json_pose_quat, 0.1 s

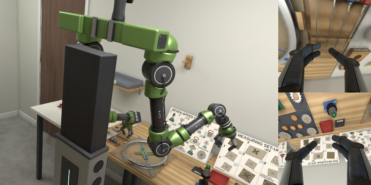R 455 -516 324, 37 -4 -93, 10 99 0, 38, tips 0 -28 145, 12 27 147, -12 27 147. L 532 209 36, 26 13 -96, -3 99 13, 20, tips 0 19 146, 12 -18 146, -12 -18 146. Base. Camera -752 -694 914, 79 52 -31, 59 -80 16
{"right": {"position": [0.455, -0.516, 0.324], "rotation": [0.190, 0.051, 0.980, -0.009], "gripper": 0.038, "thumb": [0.000, -0.028, 0.145], "index": [0.012, 0.027, 0.147], "middle": [-0.012, 0.027, 0.147]}, "left": {"position": [0.532, 0.209, 0.036], "rotation": [0.130, -0.006, 0.989, 0.067], "gripper": 0.020, "thumb": [0.000, 0.019, 0.146], "index": [0.012, -0.018, 0.146], "middle": [-0.012, -0.018, 0.146]}, "base": [0.000, 0.000, 0.000]}

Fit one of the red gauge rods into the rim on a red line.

{"right": {"gripper": 0.039}, "left": {"position": [0.504, 0.205, 0.048], "rotation": [0.102, -0.006, 0.993, 0.054], "thumb": [0.000, 0.018, 0.145]}}
